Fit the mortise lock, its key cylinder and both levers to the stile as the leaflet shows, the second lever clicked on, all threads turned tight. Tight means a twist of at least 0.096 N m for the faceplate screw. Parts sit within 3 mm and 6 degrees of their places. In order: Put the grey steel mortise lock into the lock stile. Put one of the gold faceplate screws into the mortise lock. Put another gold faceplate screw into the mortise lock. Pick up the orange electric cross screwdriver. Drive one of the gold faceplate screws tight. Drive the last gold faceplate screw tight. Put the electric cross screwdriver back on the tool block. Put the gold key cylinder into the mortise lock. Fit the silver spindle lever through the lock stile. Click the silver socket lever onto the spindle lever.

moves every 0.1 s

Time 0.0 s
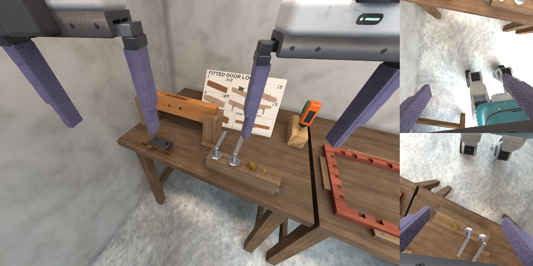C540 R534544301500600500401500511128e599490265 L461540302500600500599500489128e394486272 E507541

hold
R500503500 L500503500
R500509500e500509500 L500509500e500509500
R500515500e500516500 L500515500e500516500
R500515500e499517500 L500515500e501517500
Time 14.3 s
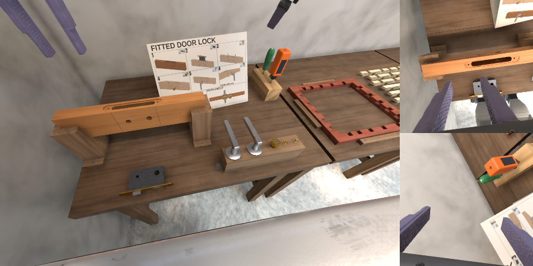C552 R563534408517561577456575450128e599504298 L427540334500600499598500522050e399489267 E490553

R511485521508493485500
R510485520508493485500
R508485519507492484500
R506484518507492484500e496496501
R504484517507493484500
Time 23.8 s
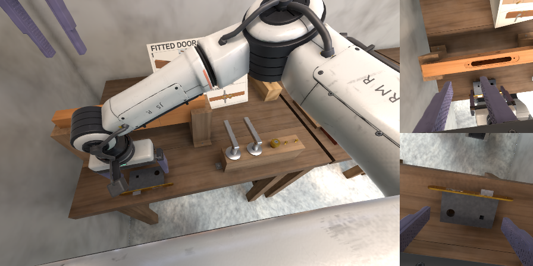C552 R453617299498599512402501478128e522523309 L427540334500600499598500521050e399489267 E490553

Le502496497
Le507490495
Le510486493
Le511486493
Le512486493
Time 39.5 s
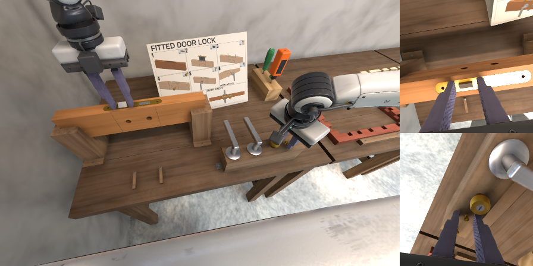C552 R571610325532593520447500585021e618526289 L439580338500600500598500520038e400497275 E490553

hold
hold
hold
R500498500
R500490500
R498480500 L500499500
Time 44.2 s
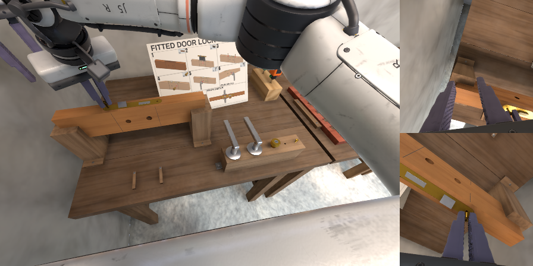C552 R428575335475593527426499433008e520516306 L393559344500600500579500561038e390501269 E490553

R500504500499500501500
R501505500
R501506500
R500505500
R500503500
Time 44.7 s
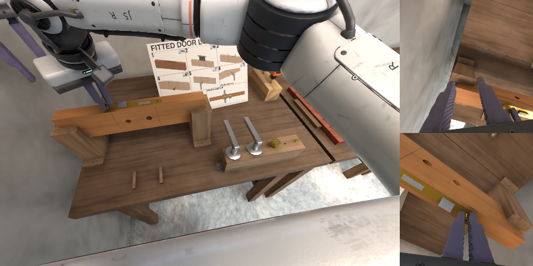C552 R429577335474593526426498433008e520517307 L393559344500600500579500561038e390501269 E490553

hold
hold
R500501500
R500501500500500500516
hold
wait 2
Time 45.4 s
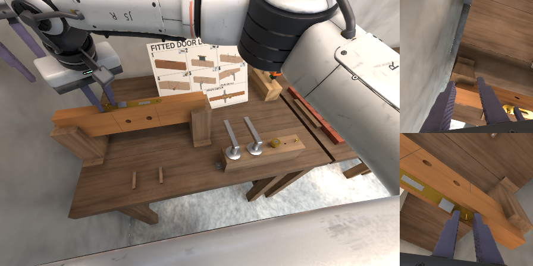C552 R429577335474593526426498433024e520518307 L393559344500600500579500561038e390501269 E490553

R500497500
R503486499
R508477499500501500500
R525481499500508500500
R541491498500514499500
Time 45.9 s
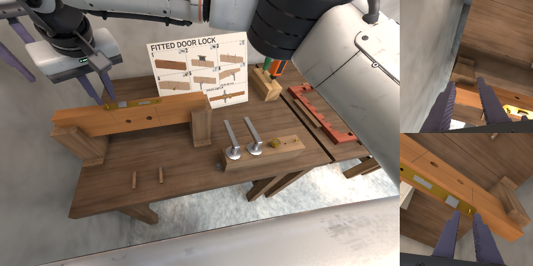C552 R434571335475593528422498437024e525513308 L393559344500600500579500561038e390501269 E490553

R549499499500518499500
R551504498499519500500
R552506498499519499500
R552506499499519499500
R551505498499519499500e533491502
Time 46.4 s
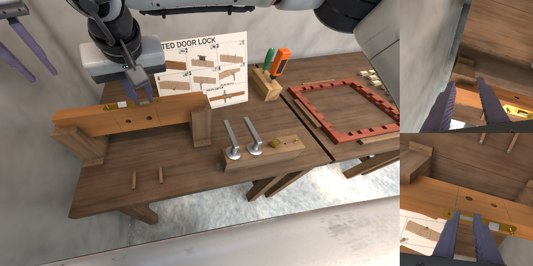C552 R458571334485593534407498463024e545508312 L393559344500600500579500561038e390501269 E490553

R552505498500519499500e532490500
R552506498500519499500e532493499
R552506498499519499500
R551506497499520499500
R551506497499520498500
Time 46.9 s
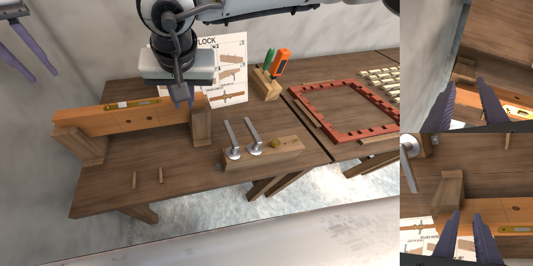C552 R486574333497593537400498498024e564505312 L393560344500600500579500561038e389501269 E490553

R551505497499519498500
R552505498500519499500
R552506497500519499500
R551505497500519499500e533500489
R550505497500519499500
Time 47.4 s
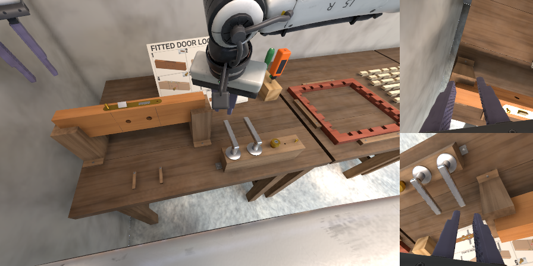C552 R517577332513593535407499537024e583505308 L393559344500600500579500561038e389501269 E490553

R550505496499519499500
R551505496499519499500
R551505496500519499500
R550505496500518499500
R550505497500518499500e531508480
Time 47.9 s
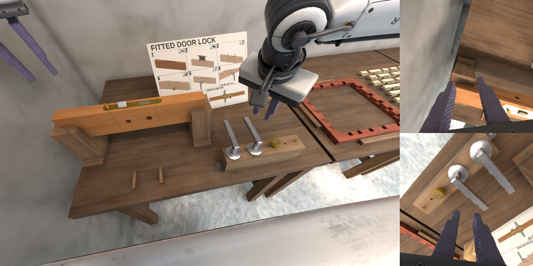C552 R544580330524593528426499567024e602510299 L393559344500600500579500561038e390501269 E490553

R551509497500518499500e530510478
R550515496500516499500
R547525496500512499500
R542532497500508499500
R535536498500504499500
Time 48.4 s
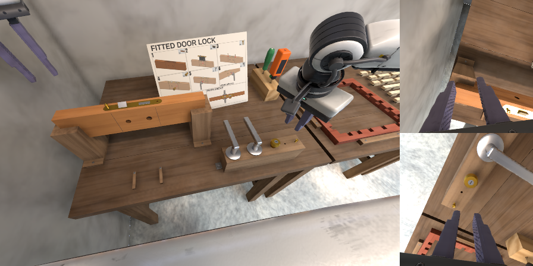C552 R570591328531593521445500584024e618520287 L393560344500600500579500561038e389501269 E490553

R528536499
R520530500500500500500
R514521500
R507510500
R502503499
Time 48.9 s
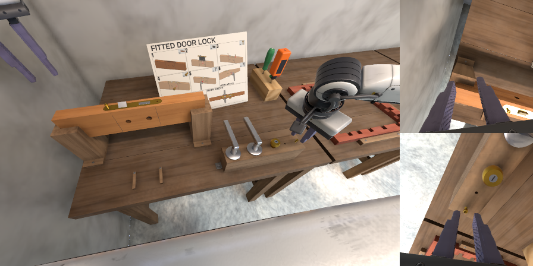C552 R581605328532593520446500584024e624528280 L393559344500600500579500561038e389501269 E490553

R500500500
hold
R500501500
R500505499
R499509498500501500500
R499510498
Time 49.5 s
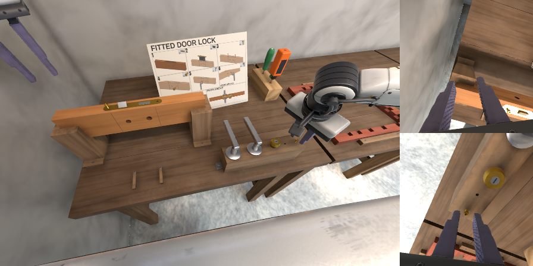C552 R581607328532593520447500585024e624528280 L393559344500600500579500561038e390501269 E490553

R500510499
R500506500
hold
hold
R500500500500500500476
hold
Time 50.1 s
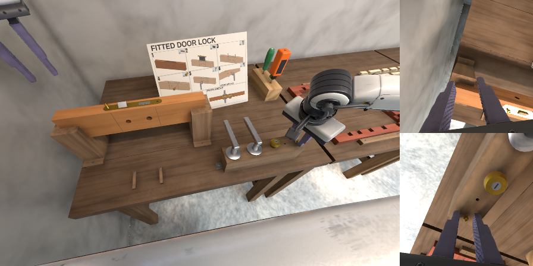C552 R581609327532593520447500585024e624529281 L393560344500600500579500561038e390501269 E490553

hold
hold
R500498500
R500490500e501494498
R497480500
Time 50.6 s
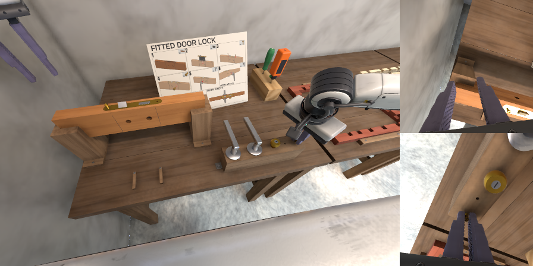C552 R580608327532593520447500585008e624528280 L393560344500600500579500561038e389501269 E490553

R489469500
R478463501500499500500
R468462503500496500500
R460465505499492500500e474475526
R453473507499488500500e470474528
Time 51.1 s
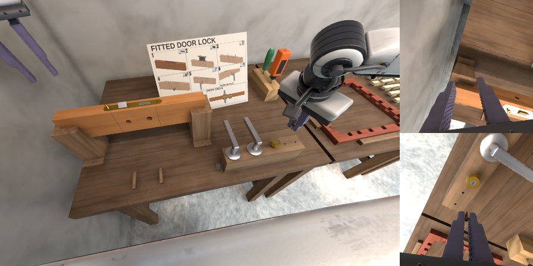C552 R567589329530593522442500581008e617518288 L393560344500600500579500561038e389501269 E490553

R449481508500484500500e467478527
R448485508500481500500e467481524
R447487508500481501500
R447487509500481501500
R447487509500480501500
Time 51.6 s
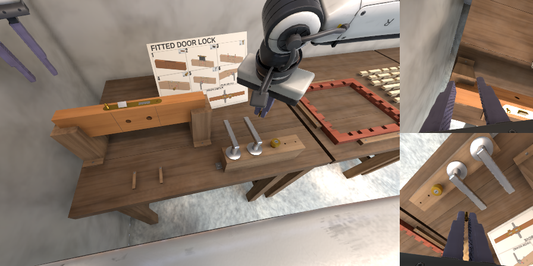C552 R539580333522593531418501558008e597508302 L393559344500600500579500561038e390501269 E490553

R447487508500480501500
R447487508500481501500
R447487508500481501500e465491511
R448487508501481501500e466491508
R447487508501481501500e466494507
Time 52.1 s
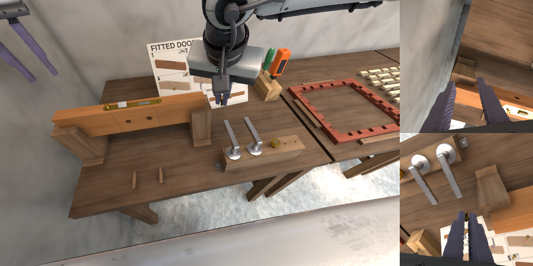C552 R510573337510593536403500524008e578503309 L393559344500600500579500561038e390501269 E490553

R447487508501481501500e466497507
R447487508500480501500e466498505
R448487507500481500500
R447490507501482501500
R448495507501484501500
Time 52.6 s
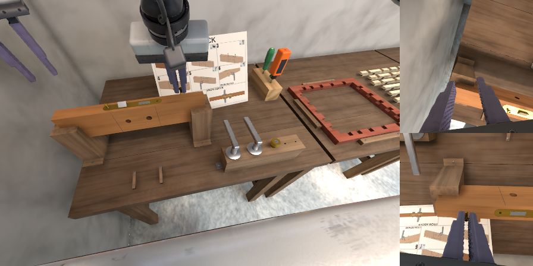C552 R480566341496593537401501489008e558503311 L393559344500600500579500561038e390501269 E490553

R455506507501490501500
R463516507501495501500
R478520505
R491519502
R498512501
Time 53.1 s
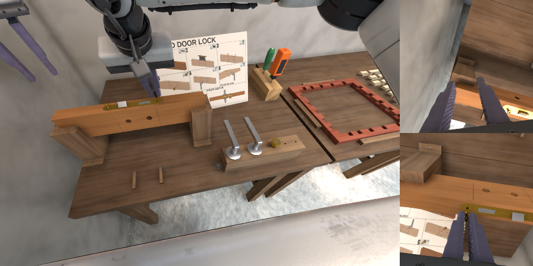C552 R464572343492593537402500479008e544508312 L393559344500600500579500561038e390501269 E490553

hold
hold
hold
R501500500499500500500
R501501500499500501500
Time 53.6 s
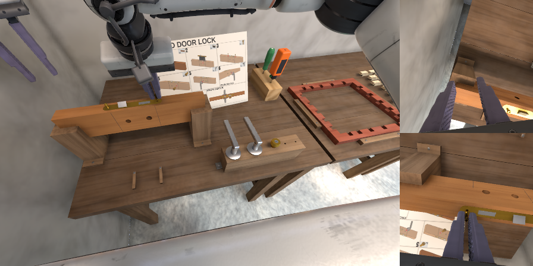C552 R464574343492593536402500479008e544508312 L393559344500600500579500561038e390501269 E490553

R500503500
R500504500499500501500
R500504500
R500505500
R500505500
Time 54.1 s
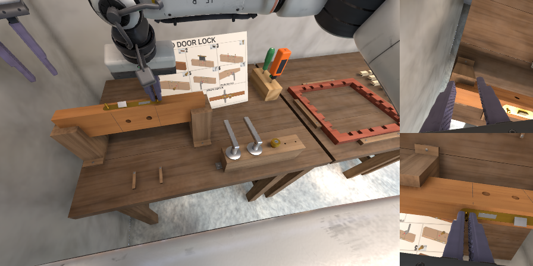C552 R464576343490593535402498479008e545510313 L393559344500600500579500561038e390501269 E490553

R500505499
hold
hold
R501502500
hold
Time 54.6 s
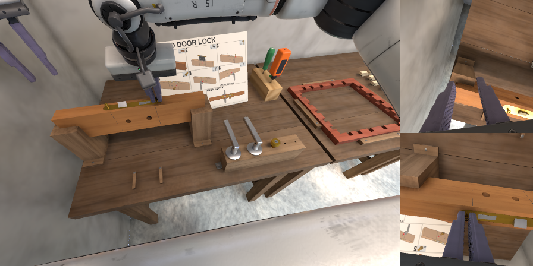C552 R464577343490593536402498479008e545510313 L393559344500600500579500561038e390501269 E490553

hold
R501501500
R501500500500500499516
hold
hold
hold
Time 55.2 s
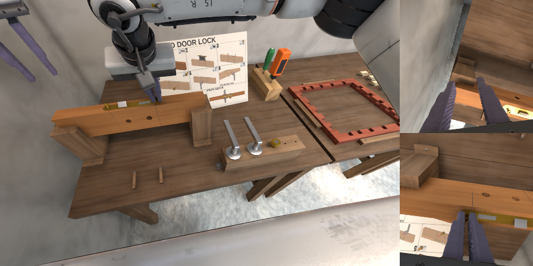C552 R464577343491593536402498479008e545510313 L393559344500600500579500561038e390501269 E490553

hold
hold
hold
hold
R502487500500501501500
R506474500500502501540
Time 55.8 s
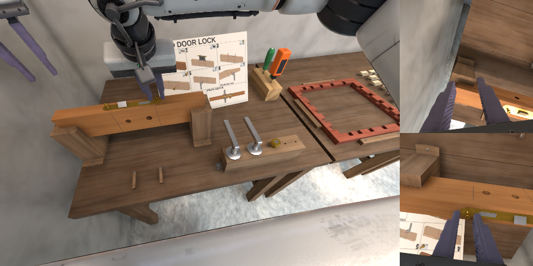C552 R465573343491593536402498480024e546509313 L393559344500600500579500561038e390501269 E490553

R516474501500507504540
R523482504500513507540
R527489507500517508534
R527491507501518508500
R527493507501517508500
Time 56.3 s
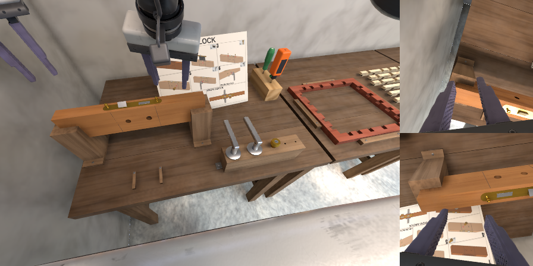C552 R476565345488591539401486503066e559505312 L393559344500600500579500561038e390501269 E490553

R527494507500517508500
R527493507500517508500e526495495
R526493507501517508500
R527493507501517508500
R527493507500517508500
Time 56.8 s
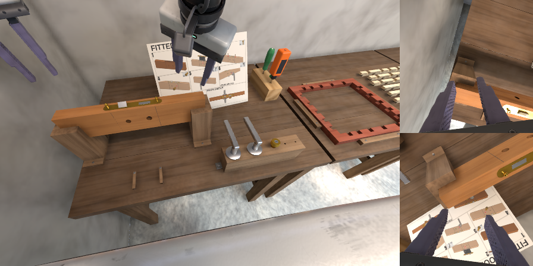C552 R492561350487588545412469536066e574504310 L393559344500600500579500561038e390501269 E490553

R527494507500517509500
R527495508500517509500
R527496509500517509500
R526497509500517509500
R526499509500516509500
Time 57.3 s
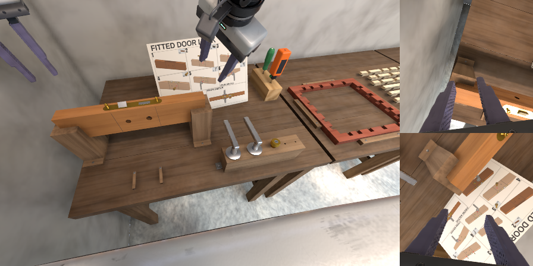C552 R507559354487586549435455561066e588506306 L393559344500600500579500561038e390501269 E490553

R526500510500516510500
R526501512500516511500
R525501512500515511500
R526501512500515510500
R526502511500516510500e521507488
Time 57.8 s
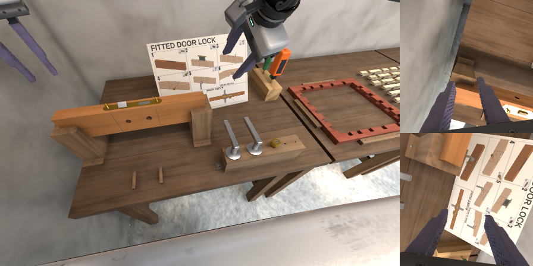C552 R521560361484583553466445576066e601512301 L393559344500600500579500561038e390501269 E490553

R526502512500516511500e520507487
R526501512500515511500
R526502512500515511500
R526502512500516511500
R525501512500516511500
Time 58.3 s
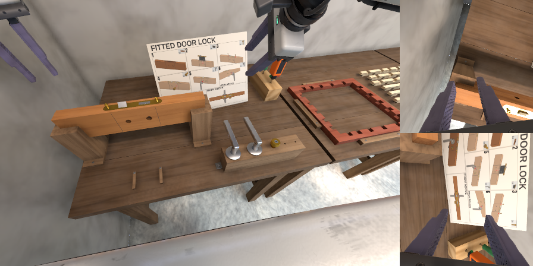C552 R535561367483580558502442581066e611517294 L393559344500600500579500561038e390501269 E490553

R526501512501515511500
R526502512501515511500
R526502512500516511500
R526503513500515511500
R525505513500515512500
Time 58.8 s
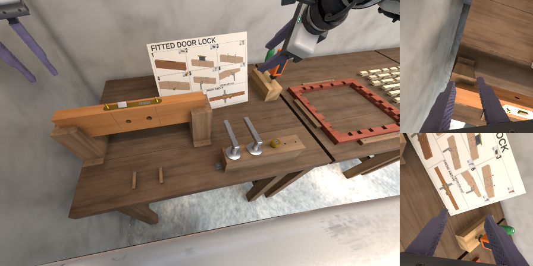C552 R550562374484576563537446575066e618522287 L393559344500600500579500561038e390501269 E490553

R526506514500515512500
R526506515500514512500
R525507516500514513500
R525509516500514513500e507504490
R525509516500514513500
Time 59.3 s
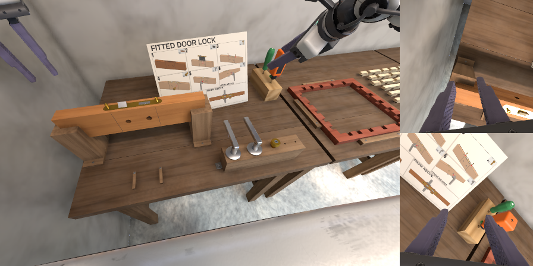C552 R563566383484573567568459561066e623527282 L393559344500600500579500561038e390501269 E490553

R524509516500513514500
R525511517500513514500
R525510517500513513500
R525510517500514513500
R525510517500514513500
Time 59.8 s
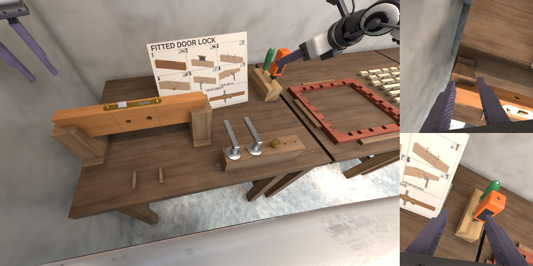C552 R575571391483569570587478543066e625530279 L393559344500600500579500561038e390501269 E490553

R525510517500513513500
R525511518501513513500
R520516522501512512500
R514520526500509509500
R506519524500505505500
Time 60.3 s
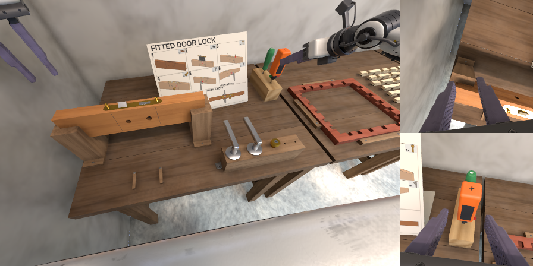C552 R587579403483565574597499523066e623533282 L393559344500600500579500561038e389501269 E490553

R499515518
R498508510
hold
R500500500
hold
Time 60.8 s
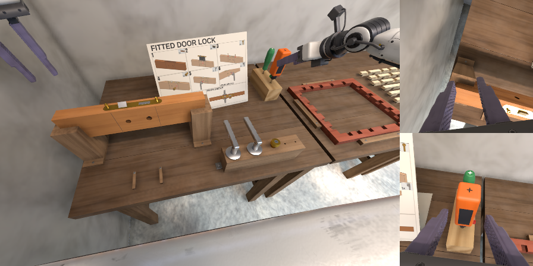C552 R587583408483565574598501521066e621534286 L393559344500600500579500561038e390501269 E490553

R499501501
R498507508
R496514517
R495519523e485503520
R494520523501501500500
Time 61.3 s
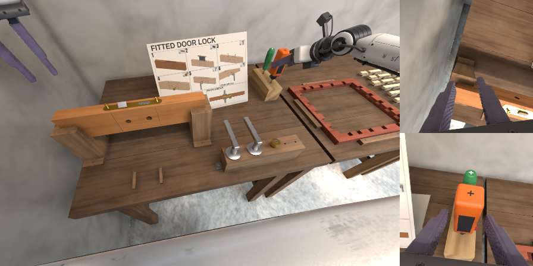C552 R585590415483565574598501521066e616535292 L393559344500600500579500561038e390501269 E490553

R495516520
R497513515
R499506508
R500502502
hold
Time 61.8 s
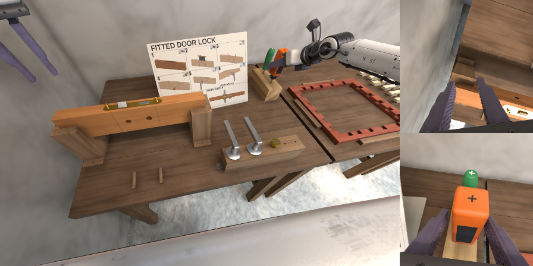C552 R583594421484564575598501521066e610538298 L393559344500600500579500561038e390501269 E490553

R500500500500500499460
R500500500500500499460
R499500500500500500460
R500500500500500500460
R500500500500500500490
R500500500500500500490
R500498500500500500490
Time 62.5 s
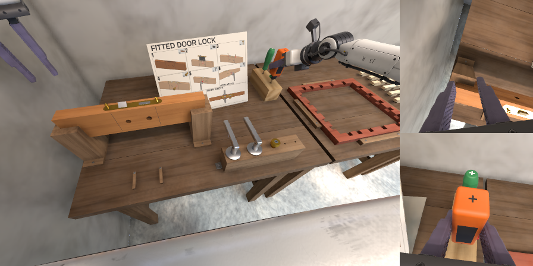C552 R583594421484565575598500521042e610538298 L393559344500600500579500561038e390501269 E490553

R500487500
R500472500
R500459500
R499454499
R492453495500499501500
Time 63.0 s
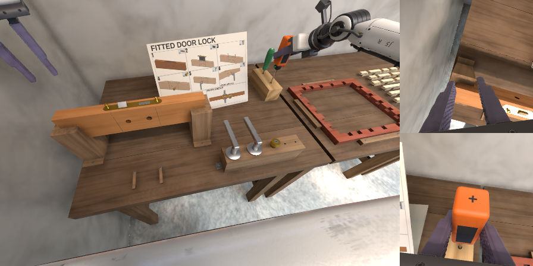C552 R583580420484565575598500521042e611533297 L393559344500600500579500561038e390501269 E490553

R484453491500497501500
R476453487500496500500
R471456483500496500500e502481495
R464463479501495500500
R460471475500494500500
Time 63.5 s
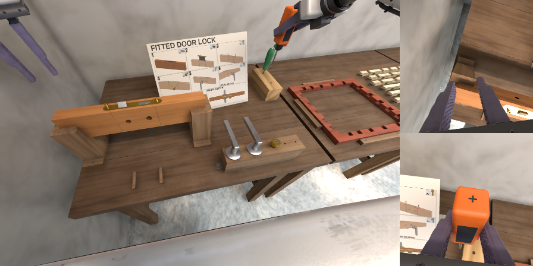C552 R570556412479565573596500527042e613524294 L393559344500600500579500561038e390501269 E490553

R457480473500493500500
R454486472500493500500
R453489471500493500500
R452490470500492501500
R452490471500492501500e496491502
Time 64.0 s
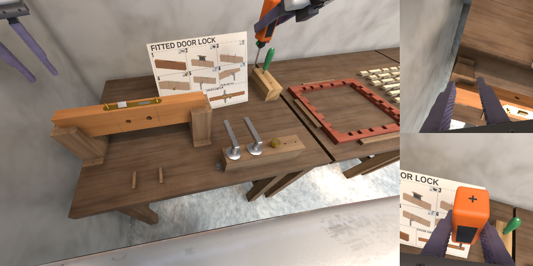C552 R545548397470564570592500539042e613521293 L393559344500600500579500561038e390501269 E490553

R453490471500492500500
R452490470500492500500
R452491470500493500500
R453491470500493500500
R453490470500492500500e486488508
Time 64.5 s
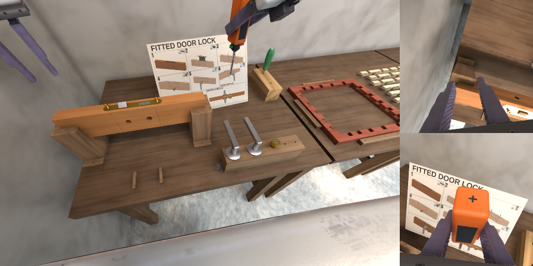C552 R520544380461564566586499551042e608516297 L393560344500600500579500561038e390501269 E490553

R453489470500492500500e483486509
R454490470500492500500e481487510
R454490470500493500500e479488511
R453490470500493501500e477487511
R453490470500492501500e475486510
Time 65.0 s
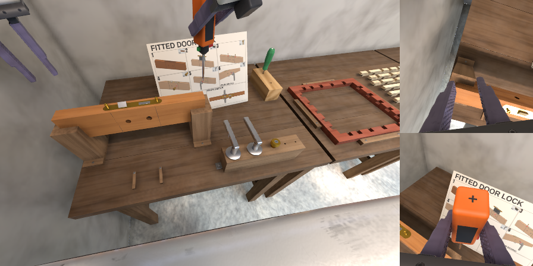C552 R494538364452564560578500563042e597509302 L393559344500600500579500561038e390501269 E490553

R454490470500492500500
R454491470500493500500
R455493472500493500500
R459499478500495500500
R464505484500497501500
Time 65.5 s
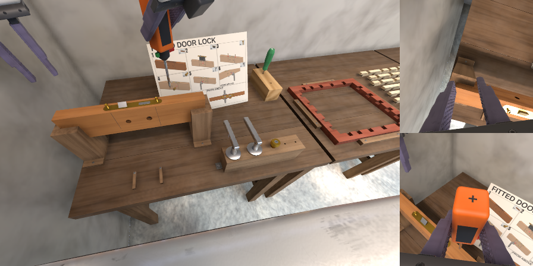C552 R470535349446565553569499572042e580503307 L393560344500600500579500561038e390501269 E490553

R472509490500498501500e478497505
R480510494e484498503
R490505497
hold
R501499500
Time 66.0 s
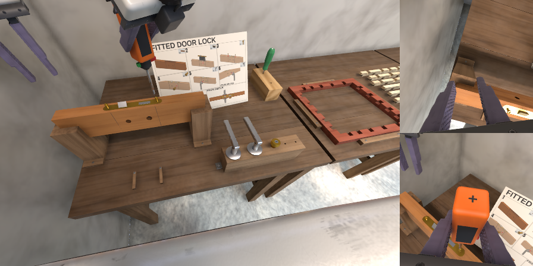C552 R460539346444565552568500573042e573502309 L393559344500600500579500561038e390501269 E490553

hold
R500500500
R501502500501500500500
R502505500
R502509500
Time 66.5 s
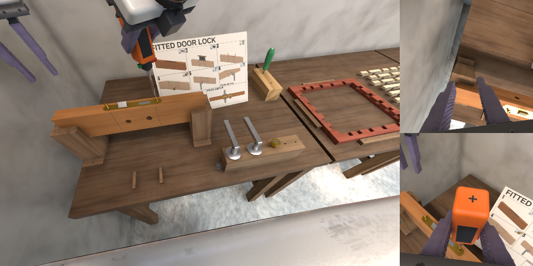C552 R460540346444564553568499573042e573502309 L393559344500600500579500561038e390501269 E490553

R501510500
R501508500
R500509501
hold
hold
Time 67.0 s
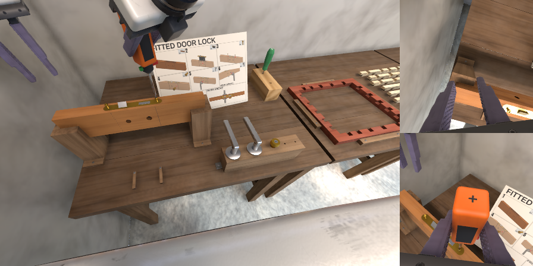C552 R461541346444563553568499573042e574503310 L393559344500600500579500561038e389501270 E490553

R500509501
R500509501
R500509501
R500509502
R500509502
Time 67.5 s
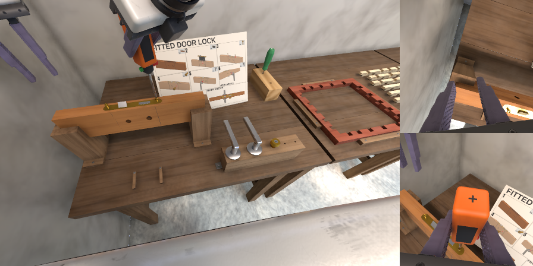C552 R461542346444563553568499573042e574504310 L393559344500600500579500561038e389501269 E490553

R500509501
R500509501
R500509501
R500509502
R500509502
